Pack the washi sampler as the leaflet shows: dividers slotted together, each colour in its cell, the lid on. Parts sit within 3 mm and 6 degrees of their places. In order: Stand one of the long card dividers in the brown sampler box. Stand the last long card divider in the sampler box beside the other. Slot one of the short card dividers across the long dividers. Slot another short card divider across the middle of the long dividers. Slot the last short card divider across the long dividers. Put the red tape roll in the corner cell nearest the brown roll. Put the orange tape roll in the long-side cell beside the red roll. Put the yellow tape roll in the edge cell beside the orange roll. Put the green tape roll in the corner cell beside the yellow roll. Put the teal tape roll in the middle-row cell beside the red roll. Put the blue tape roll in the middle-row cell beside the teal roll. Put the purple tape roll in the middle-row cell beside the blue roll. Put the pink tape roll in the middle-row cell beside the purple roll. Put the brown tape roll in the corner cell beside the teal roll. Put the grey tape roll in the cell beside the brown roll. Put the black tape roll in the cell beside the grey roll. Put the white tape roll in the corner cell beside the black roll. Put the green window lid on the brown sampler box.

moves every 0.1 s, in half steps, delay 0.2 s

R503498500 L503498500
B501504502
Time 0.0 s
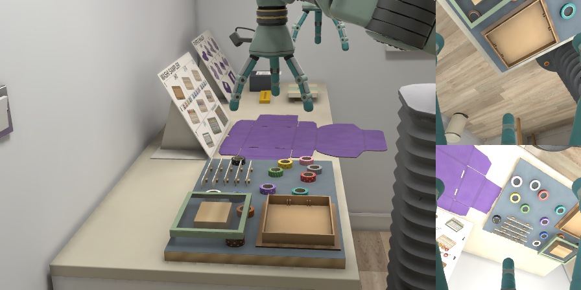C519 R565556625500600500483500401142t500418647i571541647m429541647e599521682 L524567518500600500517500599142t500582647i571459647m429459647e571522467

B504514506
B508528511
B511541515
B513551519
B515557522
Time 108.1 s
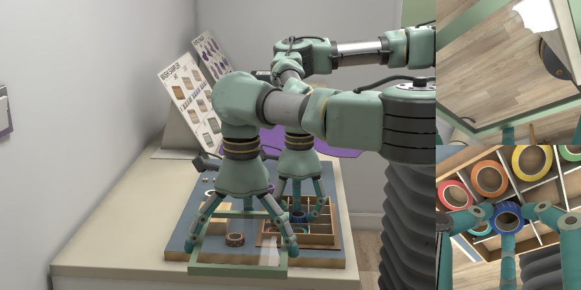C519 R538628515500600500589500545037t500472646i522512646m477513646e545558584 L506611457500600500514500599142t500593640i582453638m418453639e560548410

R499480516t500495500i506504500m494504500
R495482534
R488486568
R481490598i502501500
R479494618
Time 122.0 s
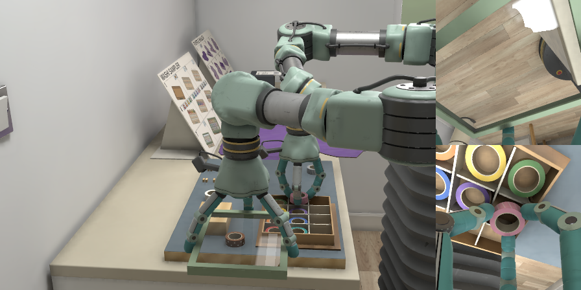C519 R541628538500600500523500597035t500474646i521512646m478512646e549551605 L506611457500600500514500599142t500593639i583453638m418453639e560548410

R501492501t500497500i503502500m497502500
R501486501t500496500i503502500m497502500
R496482496500504500500t500495500i506504500m495503500
R486482486500510500500
R468484470500522500500t500497501m497502501
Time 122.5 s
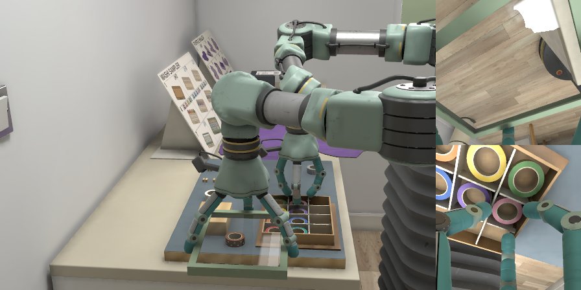C519 R540627538500600500524500597045t500468646i526514646m474515646e549550605 L506611457500600500514500599142t500593639i583453638m418453638e560548410

R452484457500534500500m498501501
R444486446500540500500
R442488445500542500500i501501501
R442490445499540501500
R439492445499540501500
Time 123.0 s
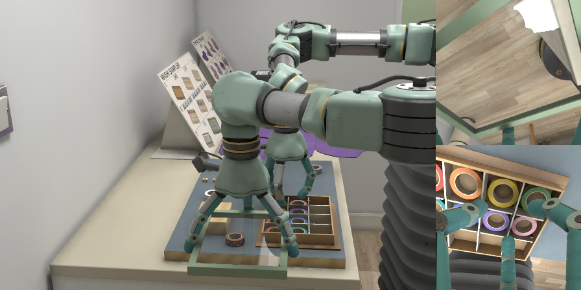C519 R530624528501600501547499588052t500465647i529517646m471517647e546550594 L506611457500600500514500599142t500593639i583453638m418453638e560548410

R441496446499542501500
R441498446500542500500
R442500445499542501500
R441500443500540503500
R442504445500540503500
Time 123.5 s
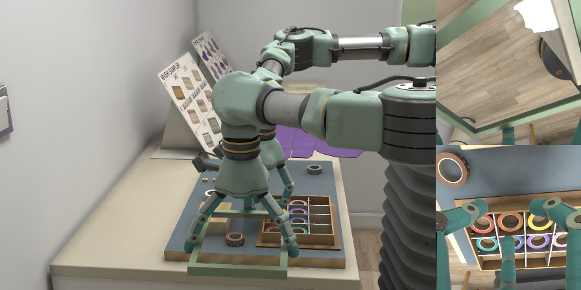C519 R517623516501600500570499571053t500465647i530517647m470517647e544552582 L506611457500600500514500599142t500593639i583453638m418453638e560548410

R444506449500540503500
R455508460499532501500
R470510474499522501500
R487520488
R497530497
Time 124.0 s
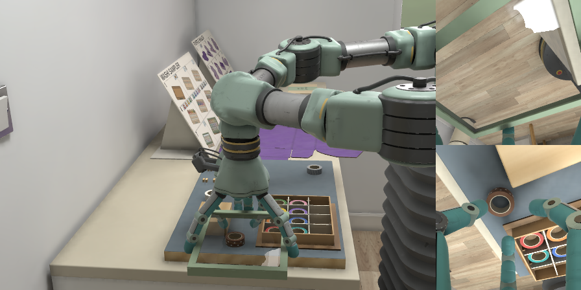C519 R504625503501600500589499546053t500465647i530517647m470517647e545556561 L506611456500600500514500599142t500593639i583453638m418453638e560548410

R501524501
R503510503 Lt501497501i493501503m505502503
hold
R504498501
hold
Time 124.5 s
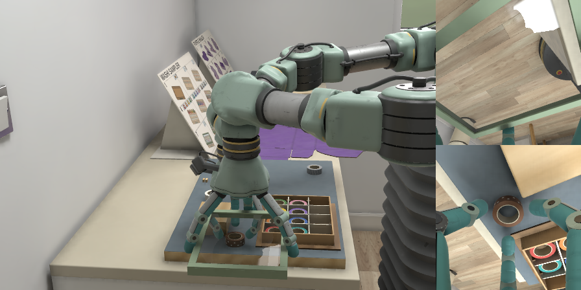C519 R504630503500600500589500545053t500465647i530517647m470517647e546559559 L506611457500600500514500599142t500592639i582452638m418453638e560548410

R503500503t500505500i496497500m504498500
R503512503t500511500i495497500m505498500
R504524501t500506500i495497500m505498500
R504524501t500506500i495497500m505497500
Ri495497500m504497500
Rt500504499i496498499m503498499
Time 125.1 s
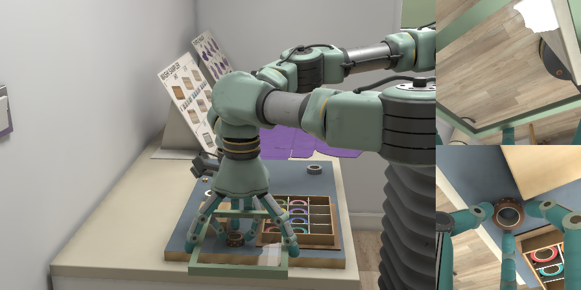C519 R504633503500600500589500545041t500474647i525514647m475515647e546561558 L506611457500600500514500599142t500592639i582452638m417452638e560548410

Rt500507497i492496496m508496496
R503490503t500510496i488493495m511493495
R503478503i489494495
R503458503i488493495m511493495
R506446503
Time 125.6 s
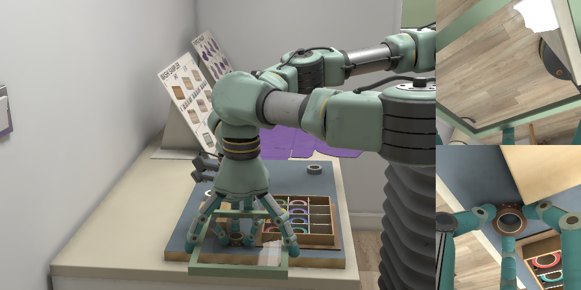C519 R504634503500600500589500545034t500477646i523513646m478513646e546561558 L506611457500600500514500599142t500592639i582452638m417452638e560548410

R516450501
R533466501 Lt500498502i495503504m507502504
R561478500
R585484501 Li495503503
R599488500 Li494503503m506502503
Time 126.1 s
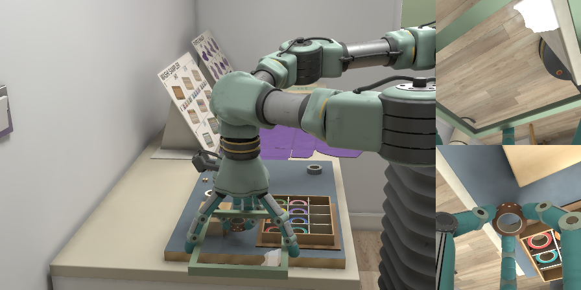C519 R506625502500600500589500545034t500477646i522513646m478513646e545555561 L506611457500600500514500599142t500592639i582452638m417452638e560548410

R605492500
R606496499 Li494502503
R605500497501500499500
R605506497e500518508
R600508499
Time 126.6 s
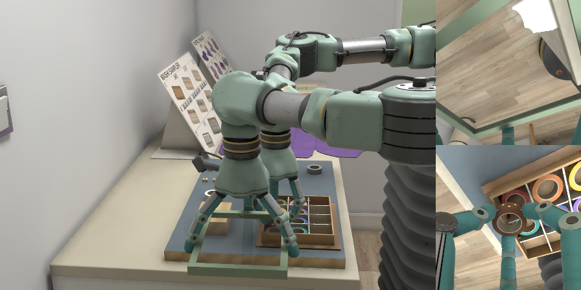C519 R529623502499600500589501545034t500477646i522513646m478513646e544553571 L506611457500600500514500599142t500593640i582453638m418452638e560548410

R581512499
R555512500
R530514501
R513514501
hold
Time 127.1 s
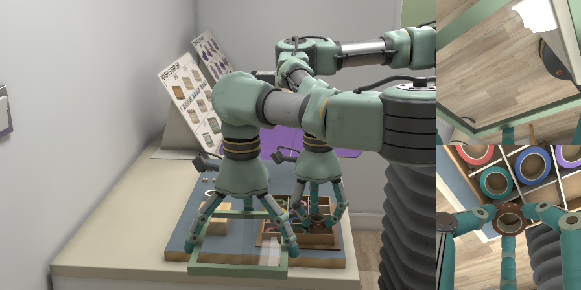C519 R547626502500600500589500545034t500477646i522513646m478513646e544557571 L507611457500600500514500599142t500593640i582453638m418452638e560548410

hold
hold
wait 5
R500498500t500505498i494497498m506497498
R500500500t500501500i499500500m501500500
Rt500498500i501501500m499501500
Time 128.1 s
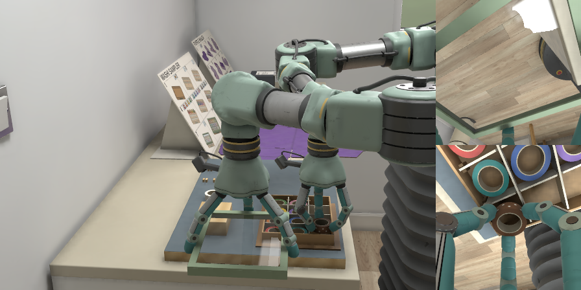C519 R547628502500600500589500545034t500477646i522513646m478513646e544558571 L506611457500600500514500599142t500593640i582453638m418452638e560548410

R501498501t500497500i502501500m498501500
R501490501t500496500i503502500m497501500 Li493501503m506503503
R503484503t500492500i506504500m493504500
R505482515t500493500i505503500m494503500
R508486535t500495500m496502500
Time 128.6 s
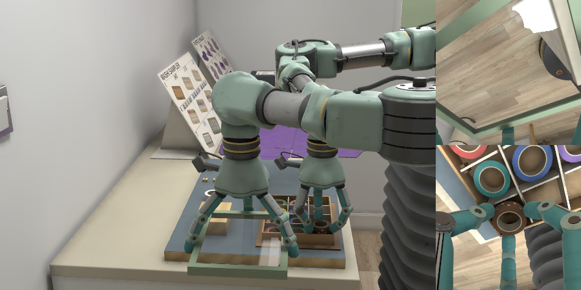C519 R547627502500600500589500545042t500472647i526515647m475515646e544558571 L506611457500600500514500599142t500593640i582452638m418452638e560548410

R512490569
R517492599t500499500
R518494617
R520494621
R521496620 Lt500498501i494503503m507503504
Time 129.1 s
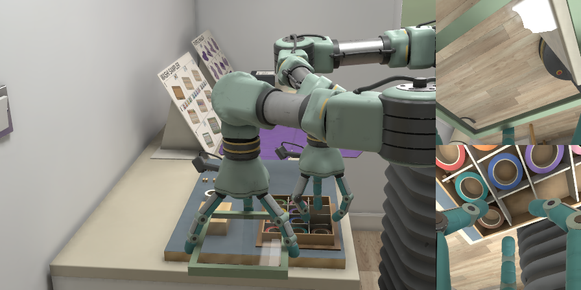C519 R549625515500600500589500545053t500466647i530517647m470517646e545556587 L506611457500600500514500599142t500593640i582452638m418453638e559548410

R523498621
R523500621
R521500623
R520502621
R520504621
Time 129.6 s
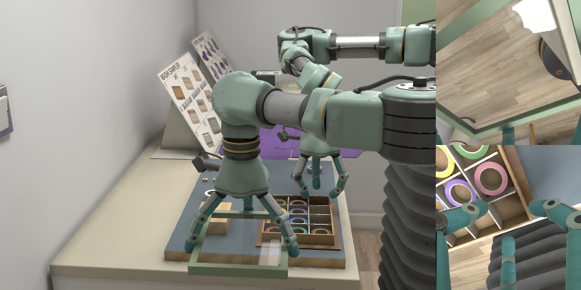C519 R552625542500600500589500545053t500466647i530517647m470517646e552554614 L506611457500600500514500599142t500593640i582452638m418453638e560548410

R520506621
R521506620
R521508620
R521508620
R520510621
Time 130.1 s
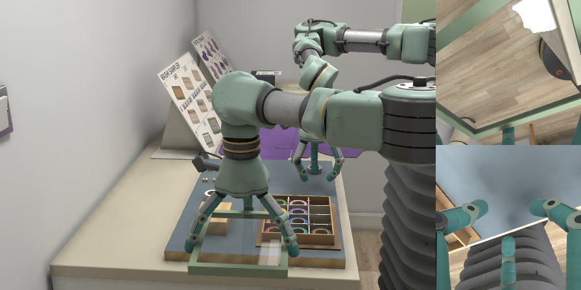C519 R556626569500600500589500545053t500466647i530517647m470517646e570553640 L506611457500600500514500599142t500593640i582452638m418453638e560548410

R520512616
R515512592
R511510561
R506504531
L501498499
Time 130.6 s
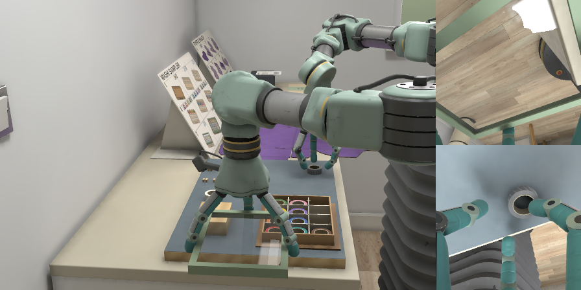C519 R559629593500600500589500545053t500466647i530517647m470517646e589553654 L507611457500600500514500599142t500593640i582452638m418453638e560548410

R501498501
hold
hold
hold
hold
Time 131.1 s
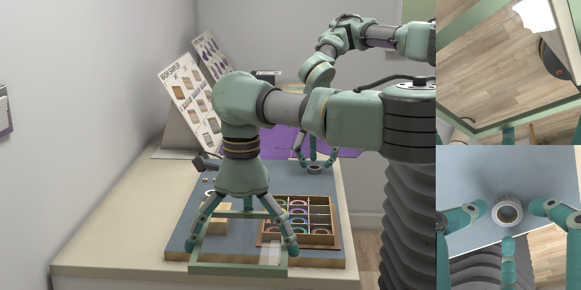C519 R560630597500600500589500545053t500466647i530517647m470517646e593553656 L507611457500600500514500599142t500593640i582452638m418453638e559548410

R503498497
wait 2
R501498499
hold
Lt500498500i494503504m508502504
hold
R501506499t500508500i493496500m506496500
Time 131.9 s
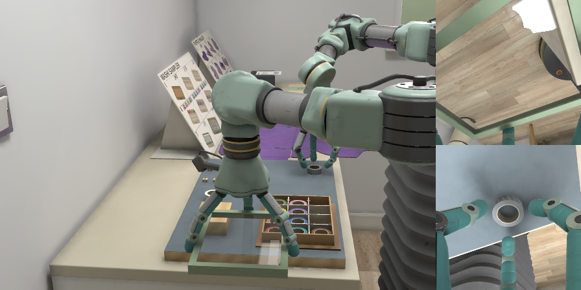C519 R560630597500600500589500545053t500466647i530517647m470517646e592553656 L506611457500600500514500599142t500593639i582453638m418453638e560548410

R501520499t500502500i498499500m501499500 Lm507503504
R503524500t500505499i493496498m506496499
R503516500t500505500i495497500m504498500
R503506500t500505500i496498500
Rt500504501i497498501m503499501 Lm506502503
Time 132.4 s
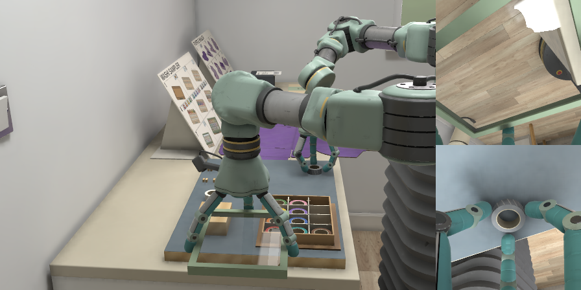C519 R560634597500600500589500545040t500472646i524514646m475514646e592555656 L506611457500600500514500599142t500593639i582453638m418453639e560548410

R503494500t500501500i499499500m501500500
R503486500t500504498i494496497m505497498
R501478499t500508496i489494495m510494495
R501474499t500509496i488493494m511493495
R500476492500502500500
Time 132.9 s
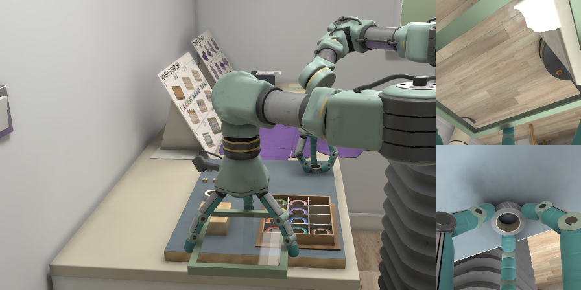C519 R560632597500600500589500545035t500475646i521512646m477513646e592554656 L507611457500600500514500599142t500593639i582453638m418453638e560548410

R498480479500504500500 Lt500498502
R495482451500508500500i490494496
R489482418500514500500 Lt500497502i494502503
R486484393500520500500e396502429
R483484382500522500500e390502415
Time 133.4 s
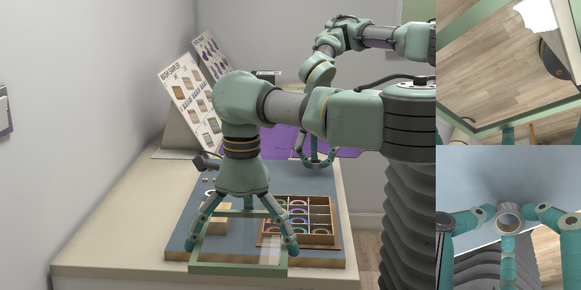C519 R559628589500600500591500541034t500475646i521512646m478513646e585553652 L507611457500600500514500599142t500593639i582453638m418453638e559548410

R484484380500522500500 Lm506503503
R484486380500522500500
R487490380499522501500 Lt500498501
R487492380499522501500
R486492382499520501500
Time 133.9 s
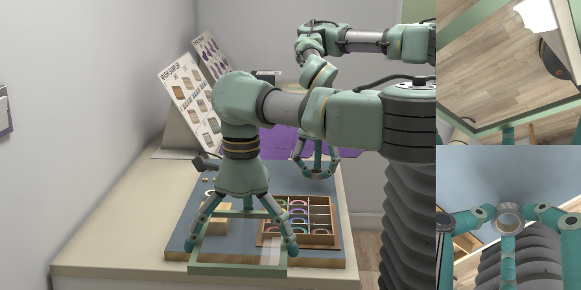C519 R555626565500600501597499526034t500475646i521512646m478513646e566554635 L506611457500600500514500599142t500593640i582453638m418453638e559548410

R484494380500520500500
R486496382500522500500
R486498382500522500500
R484500383499522501500
R484500383499520501500
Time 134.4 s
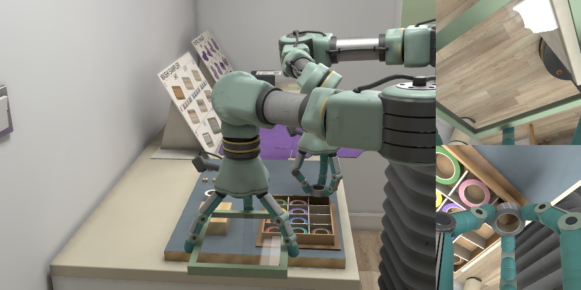C519 R552625534500600501600500508034t500475646i521512646m478513646e549559604 L506611457500600500514500599142t500593639i582453638m418453638e560548410

R488502397499518501500
R492504424497514500500
R496508458
R500514483499504501500
R500514497
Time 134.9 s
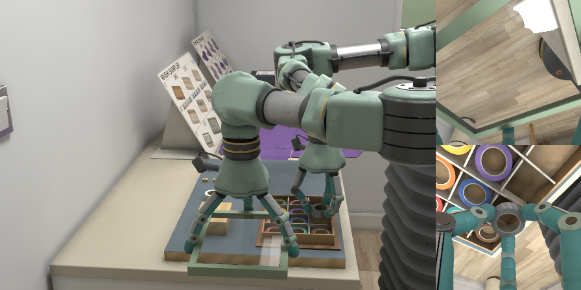C519 R549626513501600500600499495034t500475646i521512646m478513646e545562583 L506611456500600500514500599142t500593639i582453638m418453638e560548410

R501508501
hold
hold
R502500504t500504499i495496498m505497498
R502502504t500501500i499500500m501500500
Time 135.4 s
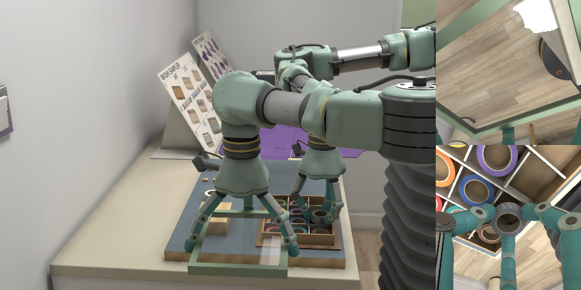C519 R549628513500600500600500494034t500475646i521512646m478513646e545563582 L507611457500600500514500599142t500593639i582453638m418453638e560548410

Rt500498500i501501500m499501500
R502500504t500497500i502501500m497501500
R503492503t500496500i503502500m497502500
R502486504t500494500i507504500m494503500
R498482514t500494500
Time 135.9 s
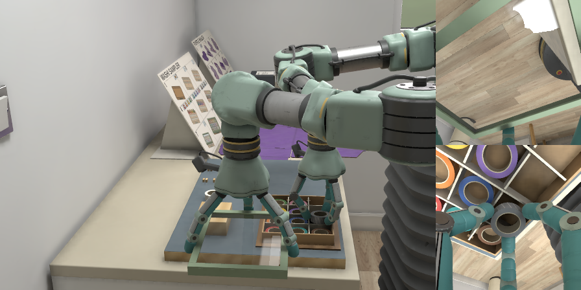C519 R549628513500600500600500494040t500472646i523514646m475514646e545563583 L506611457500600500514500599142t500593639i582453638m418453638e560548410

R490484534
R479488568m499501500
R469492600m500501501
R462494618m500500501
R459494624
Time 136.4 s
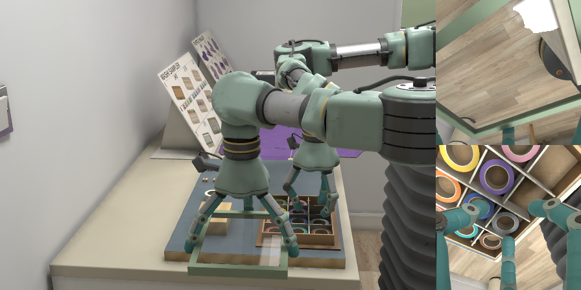C519 R545626523500600500600500494052t500466646i529517646m470517646e546560593 L506611457500600500514500599142t500593639i582453638m418453638e560548410

R458494623
R459496621
R459498621
R459498621
R458498623
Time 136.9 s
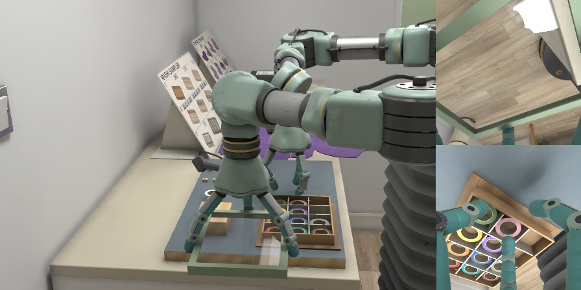C519 R535625551500600500600500495052t500466646i529517646m470517647e554557618 L506611457500600500514500599142t500593639i582453638m418453638e560548410

R461500623
R461502623
R461504623
R459504621
R459506621
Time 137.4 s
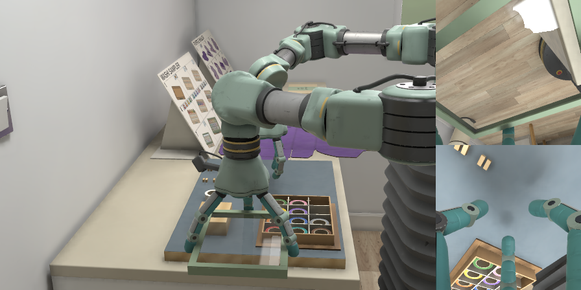C519 R524626578500600500600500494052t500466646i529517646m470517647e566555635 L506611457500600500514500599142t500593639i582453638m418453638e560548410

R459508621
R459508621
R459508621
R459508616
R470508593
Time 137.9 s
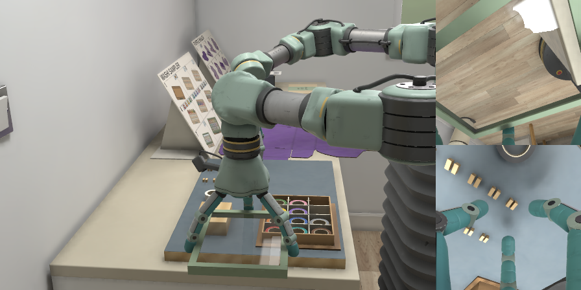C519 R514628606500600500600500494052t500466646i529517646m470517647e573554643 L506611457500600500514500599142t500593639i582453638m418453638e560548410

R480508561
R492504531
hold
R501498501
hold
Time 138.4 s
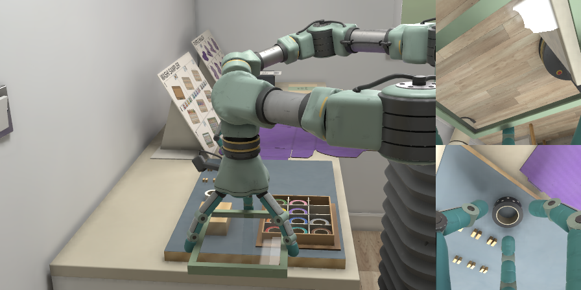C519 R509630620500600500600500494052t500466646i529517646m470517647e574555644 L506611457500600500514500599142t500593639i582453638m418453638e560548410

hold
R503512494t500507501i494496501m505497500
R503524491t500510501i491495501
R503524491t500505500i495497500m505497500
Rt500504500i495497500m505497500
R503502497t500503499i497498499m502499499
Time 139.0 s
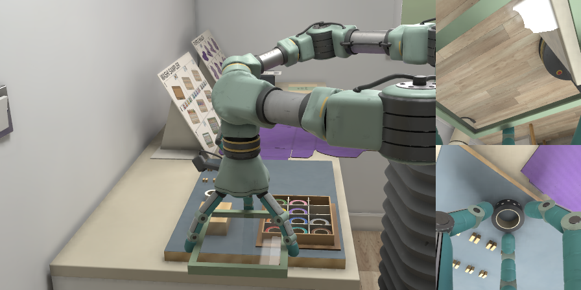C519 R509634619500600500600500494039t500474647i523514647m475514647e574557643 L506611457500600500514500599142t500593639i582453638m418453638e560548410

R503496500t500507498i493496497m506497497
R503490500t500510496i488493494m510494495
R503480500t500510496i487492494m512493495
R503474500i488493495
R504474496
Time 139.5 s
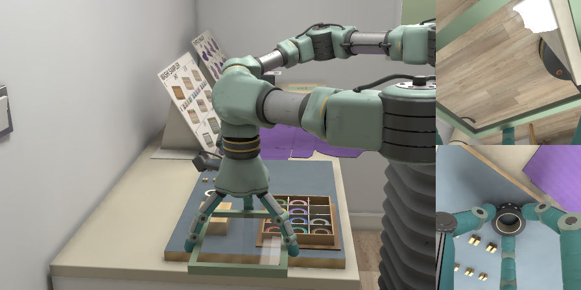C519 R509633619500600500600500494034t500476646i521513646m477513646e574557643 L506611457500600500514500599142t500593639i582453638m418453638e560548410

R508478486
R515482470
R525486441
R537486414
R546484397
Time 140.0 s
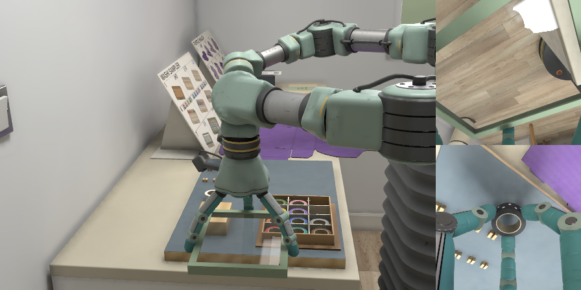C519 R511629614500600500600500494034t500476646i521513646m477513646e574555644 L506611457500600500514500599142t500593639i582453638m418453638e560548410

R548484391
R548486391
R548488391
R547490393
R547490393
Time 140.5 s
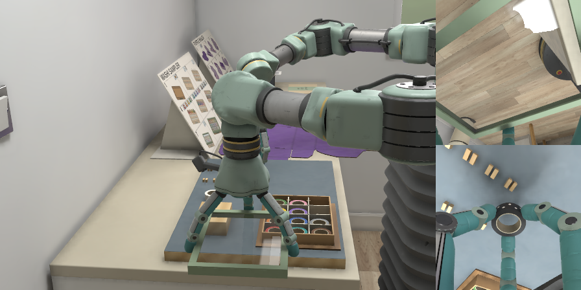C519 R521626592499600500600501494034t500476646i521513646m477513646e572554641 L507611457500600500514500599142t500593639i582453638m418453638e560548410

R547492393
R548492391499500499500
R550494393
R548496394
R548496394
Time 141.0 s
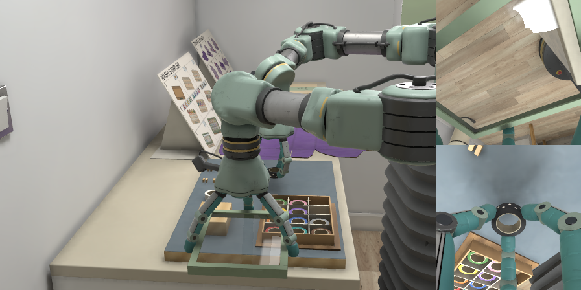C519 R532625566500600500600500494034t500476646i521513646m477513646e561556629 L506611457500600500514500599142t500593639i582453638m418453638e560548410

R547498393
R547498393
R548500394
R548500394
R547502398t500510496m511495496
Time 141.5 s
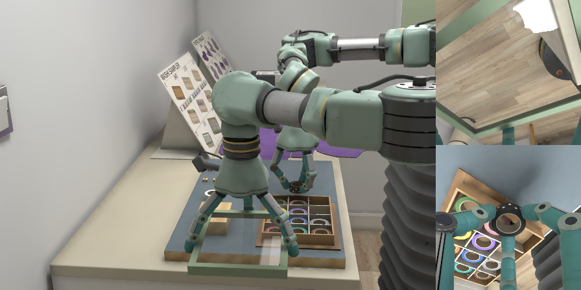C519 R542625544500600500600500494034t500476646i521513646m477513646e553558615 L506611457500600500514500599142t500593639i582453638m418453638e560548410

R538504420
R524506446
R514510474
R507514493
hold
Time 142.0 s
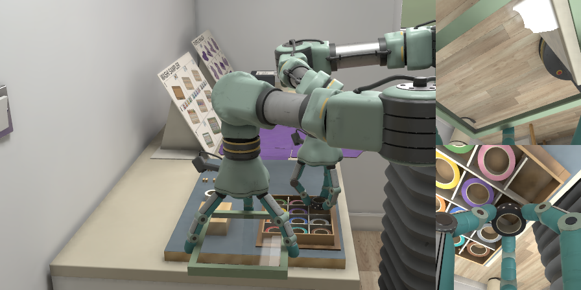C519 R551626524500600500600500494034t500476646i521513646m477513646e546562594 L506611456500600500514500599142t500593639i582453638m418453638e560548410

R501504501
hold
Lt501497501i494501503m506503504
hold
hold
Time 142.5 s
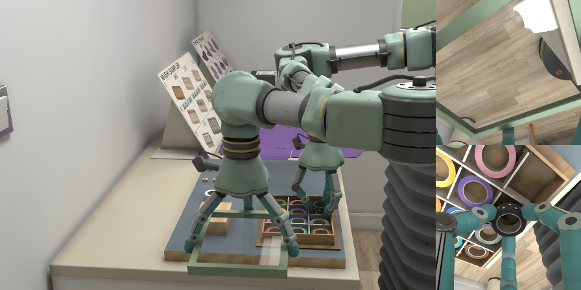C519 R551628524500600500600500494034t500476646i521513646m477513646e547564594 L506611457500600500514500599142t500593639i582453638m418453638e560548410

hold
R502498504
R503498506
hold
hold
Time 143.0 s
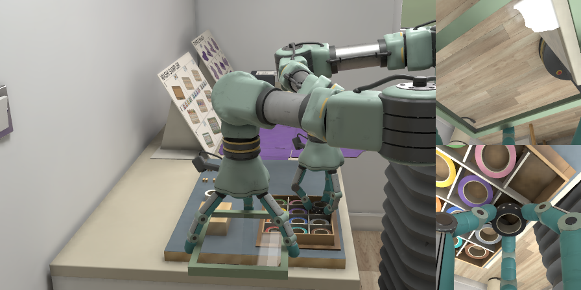C519 R551628525500600500600500494034t500476646i521513646m477513646e547564594 L506611457500600500514500599142t500593639i582452638m418453639e560548410

hold
R501498501t500507497i491495496m508496497
R499498501t500502499i497498499m503498499
Rt500499500i501500500m499500500
Rt500498500i502501500m498501500
R501492501t500497500i503502500m497502500
R500486503t500496500i503502500m497502500
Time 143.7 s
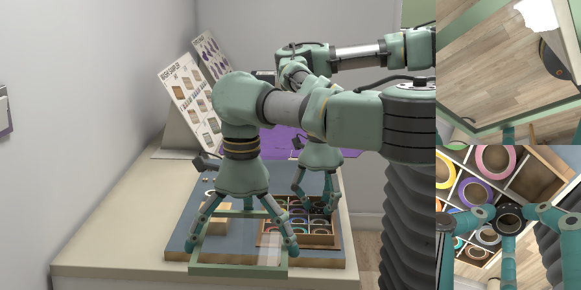C519 R550628525500600500600500494037t500475646i522513646m476514646e547564595 L506611457500600500514500599142t500593639i582452638m418453639e560548410

R492482509t500492500i506503500m495503500
R478484518 Lt501498501i495503503m507502503
R451488534
R426490548i502501500
R409494557
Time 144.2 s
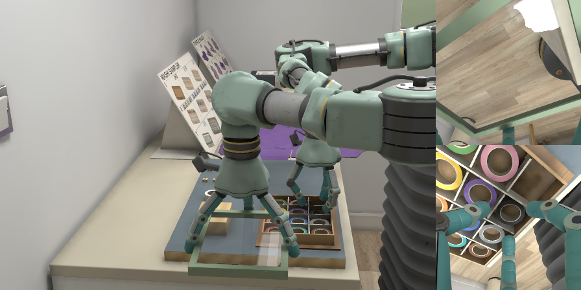C519 R548626526500600500600500494051t500467646i528517646m471517646e547561597 L507611457500600500514500599142t500593639i582453638m418453639e560548410

R407496560
R407498560
R407498560
R407502560 Lt501497502
R408504559
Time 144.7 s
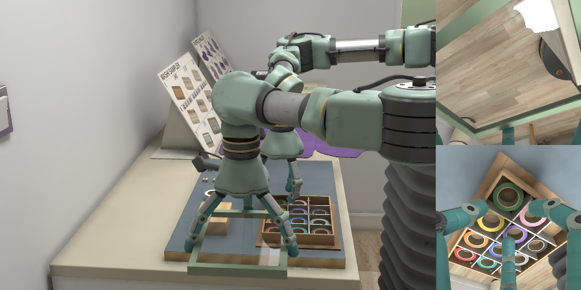C519 R527625538501600500600499494053t500466646i530517646m470517646e549557605 L506611457500600500514500599142t500593639i582453638m418453638e560548410

R408506559
R405506559
R407510557
R411512556
R432514546
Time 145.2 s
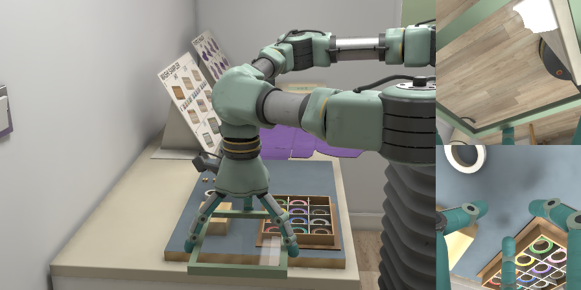C519 R505627551501600500600499494053t500466646i530517646m470517646e549557605 L506611457500600500514500599142t500593640i582453638m418453638e560548410

R453512532
R479508516
R493502507
hold
hold
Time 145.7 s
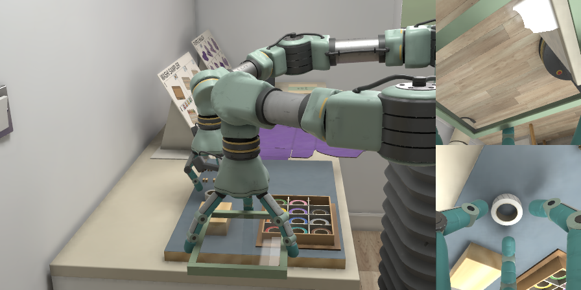C519 R492630559501600500600499494053t500466646i530517646m470517646e548558601 L506611457500600500514500599142t500593640i582453638m418453638e560548410

R503512500t500503500i497498500m502498500
R503526500t500510500i491495500m509495500 Lt501497501i494501503
R504526498t500502500i496498499m503498500
Rt500501500i498499500 Lt501498501
R503500500t500504500i497498500m503498500 Lt501498501
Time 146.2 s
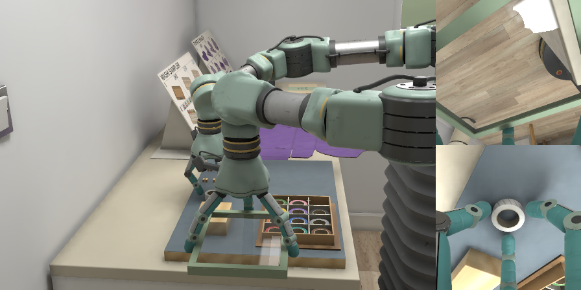C519 R492634559500600500600500494040t500472646i524514646m475514646e548561600 L506611457500600500514500599142t500592639i582452638m418453638e560548410

Rt500504501
R503488500t500504500 Lt501497501
R504480501t500501500m501500500 Lt501497501
R504474501t500505498i494496498m505497498 Lt501498501i494502503
R504474501t500508496i489494495m510494495 Lt501498501
